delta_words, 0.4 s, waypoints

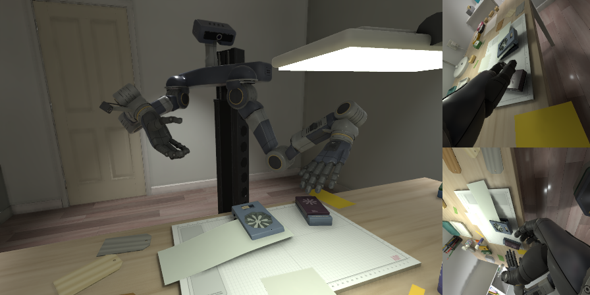R -116 89 585, 87 -1 -50, 1 100 -1, 71, tips 15 4 125, 21 90 125, 4 90 125, -12 91 122, -28 92 108. L 294 253 603, 1 100 -8, 80 4 60, 29, tips 55 -104 74, 27 -143 97, 4 -153 102, -17 -145 98, -40 -122 87. Camera 1024, -1 20 98, 100 3 0

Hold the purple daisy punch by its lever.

R right 0 open 1t500500500i500500500m500500500r500500500l500500500 L left 41 up 27 near 62 tipaway 7 cw 24 tipleft 1t501500501i500500500m500500500r500500500l500498497
